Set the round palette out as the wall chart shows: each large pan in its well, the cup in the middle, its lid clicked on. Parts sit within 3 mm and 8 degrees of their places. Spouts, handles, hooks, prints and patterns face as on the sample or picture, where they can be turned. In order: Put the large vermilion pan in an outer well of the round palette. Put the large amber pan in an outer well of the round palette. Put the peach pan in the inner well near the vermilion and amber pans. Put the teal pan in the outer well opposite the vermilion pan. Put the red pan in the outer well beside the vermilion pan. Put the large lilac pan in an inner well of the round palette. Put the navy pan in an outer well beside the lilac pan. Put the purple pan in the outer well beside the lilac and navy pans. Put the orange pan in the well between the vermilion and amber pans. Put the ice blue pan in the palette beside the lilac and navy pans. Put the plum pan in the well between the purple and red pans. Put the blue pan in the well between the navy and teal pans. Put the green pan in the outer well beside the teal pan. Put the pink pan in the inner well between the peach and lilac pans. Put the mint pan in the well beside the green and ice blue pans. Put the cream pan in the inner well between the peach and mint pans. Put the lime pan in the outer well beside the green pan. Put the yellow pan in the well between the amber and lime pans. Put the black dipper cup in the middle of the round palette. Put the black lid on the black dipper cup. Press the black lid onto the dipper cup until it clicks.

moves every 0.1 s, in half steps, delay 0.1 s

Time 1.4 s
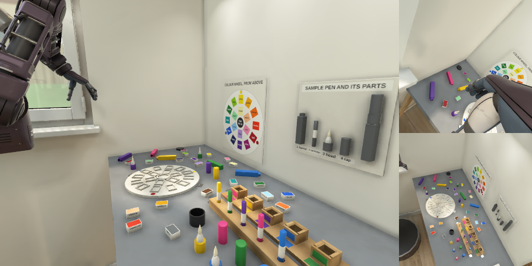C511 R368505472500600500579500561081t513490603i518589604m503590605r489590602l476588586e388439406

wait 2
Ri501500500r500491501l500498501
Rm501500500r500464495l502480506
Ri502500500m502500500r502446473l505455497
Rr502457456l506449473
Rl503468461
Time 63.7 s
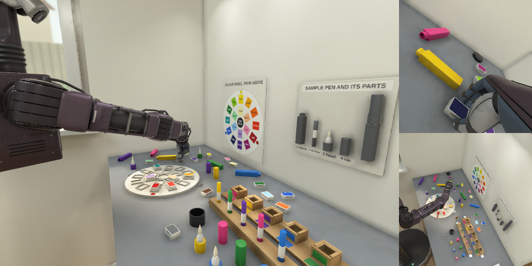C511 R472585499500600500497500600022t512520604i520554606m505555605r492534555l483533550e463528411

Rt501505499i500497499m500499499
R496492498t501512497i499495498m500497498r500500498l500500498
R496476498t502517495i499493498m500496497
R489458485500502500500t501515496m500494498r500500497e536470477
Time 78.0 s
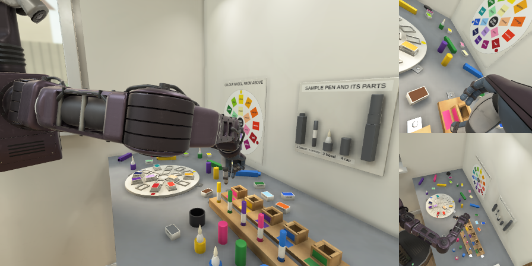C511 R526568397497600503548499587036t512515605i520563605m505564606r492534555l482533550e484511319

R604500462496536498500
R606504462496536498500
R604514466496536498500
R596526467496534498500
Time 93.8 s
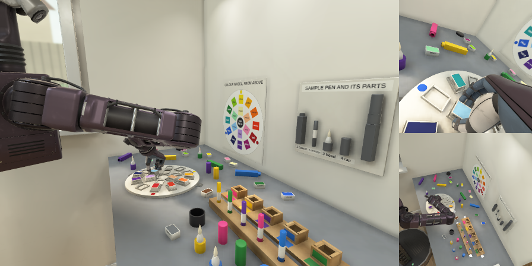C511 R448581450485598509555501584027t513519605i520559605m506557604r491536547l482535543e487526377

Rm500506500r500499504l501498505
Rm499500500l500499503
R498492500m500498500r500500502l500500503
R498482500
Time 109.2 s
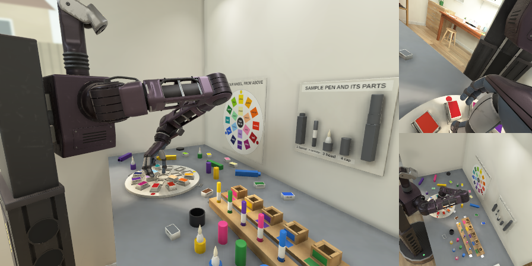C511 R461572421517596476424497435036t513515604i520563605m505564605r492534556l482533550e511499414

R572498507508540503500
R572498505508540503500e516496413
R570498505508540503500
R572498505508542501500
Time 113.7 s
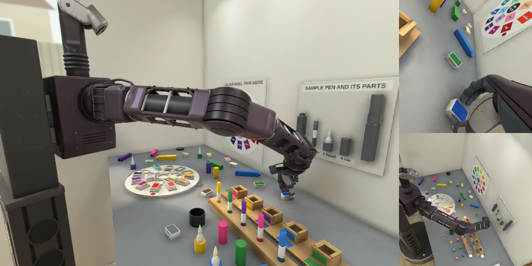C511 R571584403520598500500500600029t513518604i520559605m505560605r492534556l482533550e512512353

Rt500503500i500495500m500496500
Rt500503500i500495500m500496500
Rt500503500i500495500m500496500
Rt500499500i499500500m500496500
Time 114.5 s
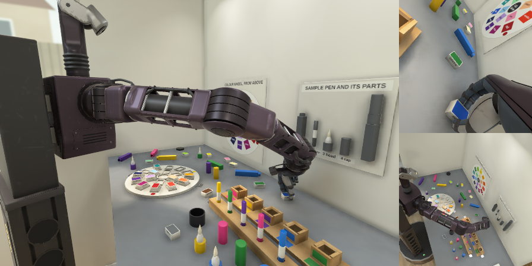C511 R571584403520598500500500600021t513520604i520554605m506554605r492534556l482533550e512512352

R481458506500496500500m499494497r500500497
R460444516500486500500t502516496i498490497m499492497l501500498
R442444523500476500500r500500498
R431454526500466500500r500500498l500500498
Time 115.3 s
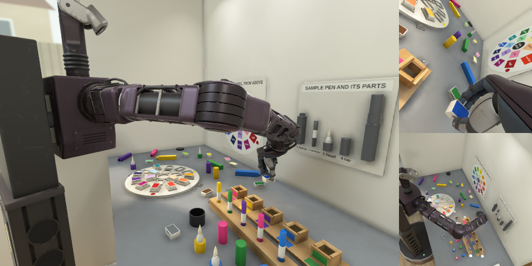C511 R554570410519598505472500596019t512521604i520553606m505553605r492534551l482533546e507508344

R421492531500458500500
R423496531500458502500
R423496531500458502500r499501499l500501499
R423498531500460502500
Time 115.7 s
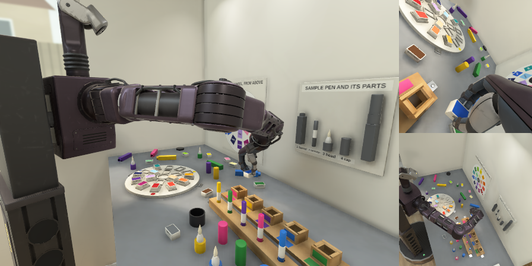C511 R539569416517598510446501584019t512521604i521553606m505554605r492533549l482534544e507508343

R421500531500460500500
R423500531500458500500
R423500531500458502500i498491497r500501499e514492523
R425498531500458502500e515492528
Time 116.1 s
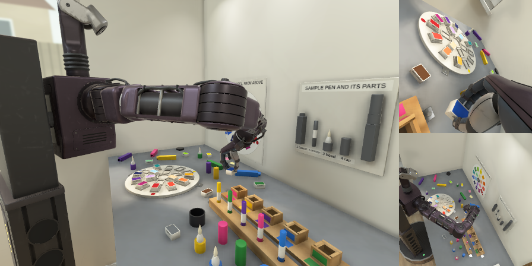C511 R522568423513598515422501563019t512521604i521553606m505554605r491534548l482535543e509508347

R423500531500458500500e515492532
R423500531500458500500e517494538
R423500531500458500500
R423500531500460502500
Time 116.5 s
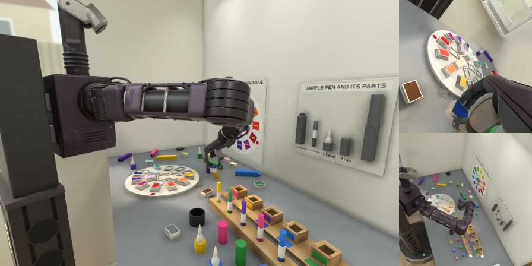C511 R509569428509598517409501542019t512521604i520553606m505554605r492535547l482535543e512507352

R423500531500460502500
R423498531500458500500
R423498531500458500500
R423498531500458500500
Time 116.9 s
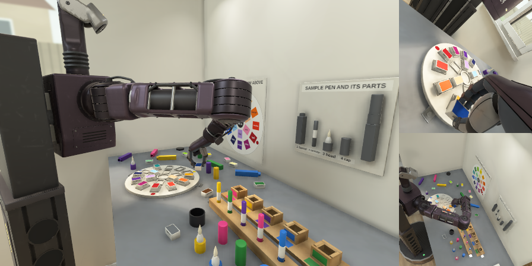C511 R492569435503598519401501511019t512521604i520553606m505554605r492535547l482535543e516506366

R423500531500458500500
R423500533500458500500
R423500533500458500500
R423500531500460502500
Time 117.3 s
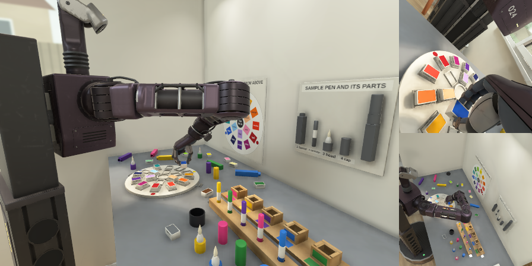C511 R477569441497598519402501482019t512521604i520553606m505554605r492535547l482535543e518507382

R421498531500458502500
R423498531500458500500
R423500531500460500500
R423502533500460500500
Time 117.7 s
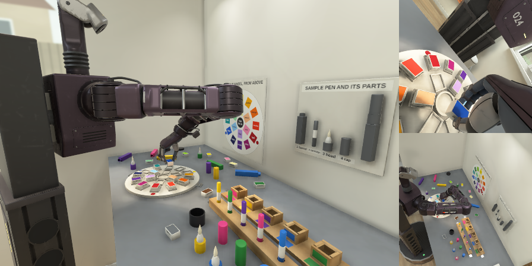C511 R462569447492598517411501455019t512521604i520553606m505554605r492535547l482535543e516509400

R423504533500460500500
R423510531500458500500
R427518529502460500500e450478604
R433526526502462502500e445478595
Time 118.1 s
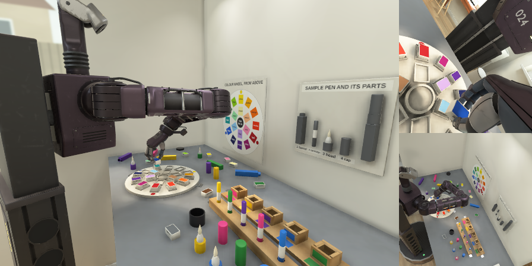C511 R447570453487598514427500432019t512521604i520553606m505554605r492535547l482535543e508510420

R450530521500468500500e451498574
R467528513500476500500e468522543
R485520505500486500500
R494510499
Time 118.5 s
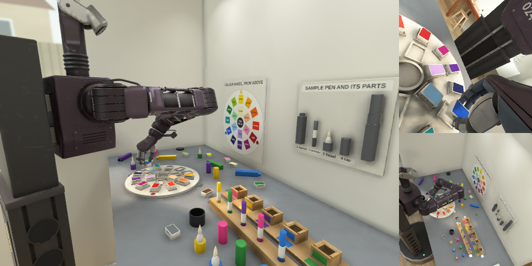C511 R438575457485598511441500420019t512521604i520553606m505554605r492535547l482535543e501510430

R498504500500498500500
hold
hold
R498506498498502498500
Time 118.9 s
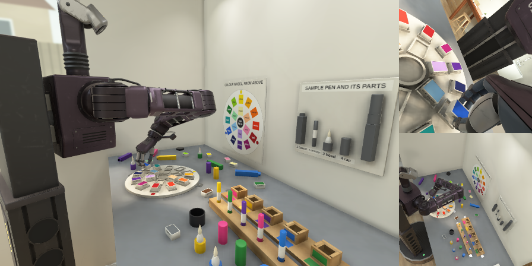C511 R438577457484598511443500418019t512521604i520553606m505554605r492535547l482535543e500511431

R496512496496504498500
R496514498496504498500
R496514500
R498512500
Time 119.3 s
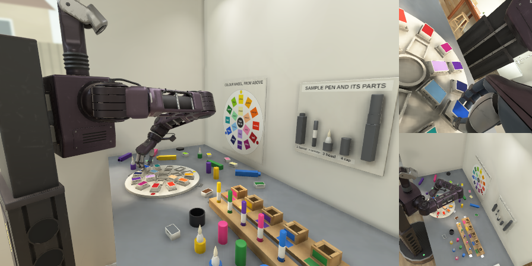C511 R438579456486599509441499419019t512521604i520553606m505554605r492535547l482535543e500512432

R498510498
R498506500
R498506500500502500500t501512497i499493498m500495498r500501499
Rt500504499i500498499m500498499r500501500
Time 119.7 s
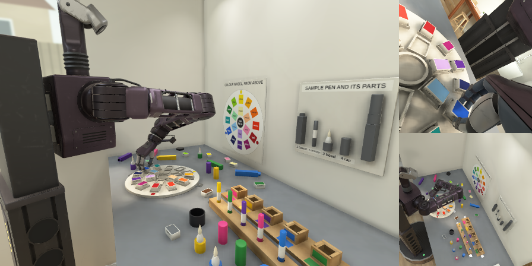C511 R437581456486599509441499419019t512521604i520553606m505554605r492535547l482535543e500514432

R498504500t500499500i500501500m500501500r500499500
Rt500497500i500503500m500503500r500499500
Rt500495500i500505500m500505500
Rt501492500i500511500m500509500r500500503l500500502
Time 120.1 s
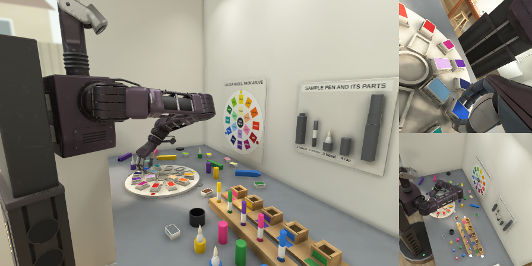C511 R438581456486599509441499419024t512519604i520555606m505556605r492535547l482535543e500514432

Rt501496500i500508500r500499503l500499503
Rt500499500r500499506l500499505
Rm500501500
R498490500t500501500l500499503
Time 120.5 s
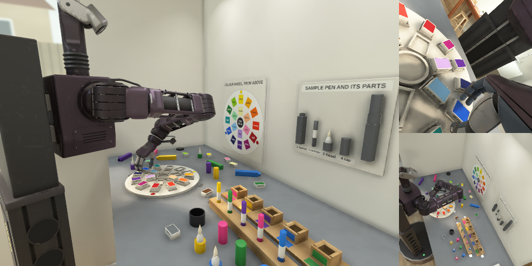C511 R438582456486599509441499419037t513514604i520564606m505564605r492534552l482533547e500514432

R498474500r500500502l501499502
R500452498500506498500l500500501e511464491
R502430496500518498500l500500501e518450482
R508418497498532498500r500500501
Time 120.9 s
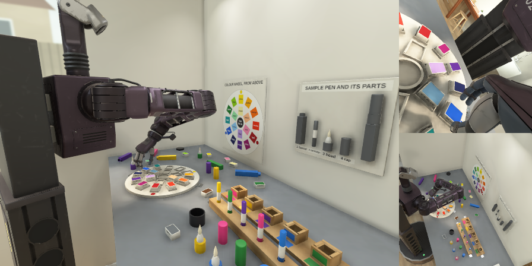C511 R438575456487599510439499421036t513515604i520564606m505564605r492534555l482533549e501511431

R515414495498540500500
R529426491498542498500e536448439
R546442486498542498500e535456431
R560464482496542498500e538472419
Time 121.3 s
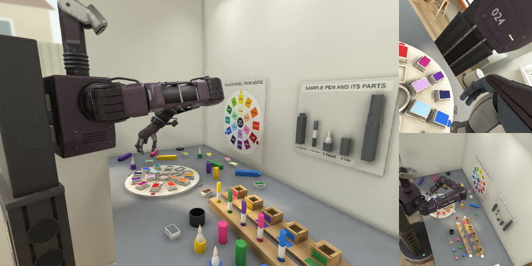C511 R442560455491599512420500440036t513515604i520564606m505564605r492534555l482533550e506501422

R572482479496542500500e539484407
R578496477496542500500
R580500478496542498500
R578500477496542498500
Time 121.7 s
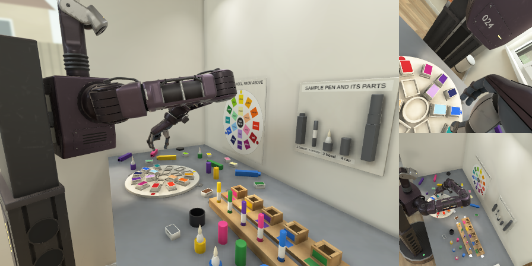C511 R457556451494599512406499465036t513515604i520564606m505564605r492534555l482533550e514497405

R578500477498542498500
R580500478498542498500e510502411
R580500478496542498500e504498420
R580498478496542500500
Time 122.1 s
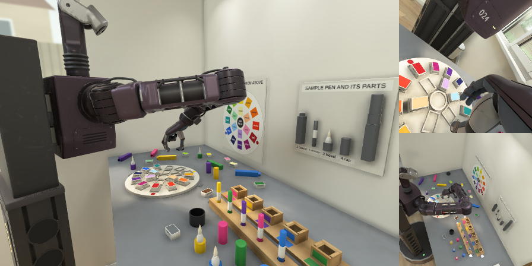C511 R476556445499599511400499497036t513515604i520564606m505564605r492534555l482533550e517498383

R578498477496542500500
R578498477496542500500
R578500477496542500500
R580500478498544500500e491506445
